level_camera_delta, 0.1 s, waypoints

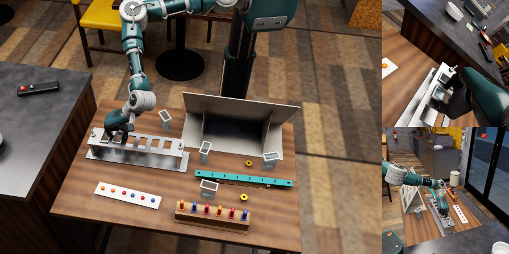R -239 995 811, 0 100 1, -99 0 14, 17, tips 15 24 124, 15 67 125, 7 45 63, -10 43 56, -22 42 51. Base. Camera 1099, 3 75 66, 100 -4 0

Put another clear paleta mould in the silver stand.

R503498500500500500503t500497500i500503500m500500500r500500500l500500500 B500500500
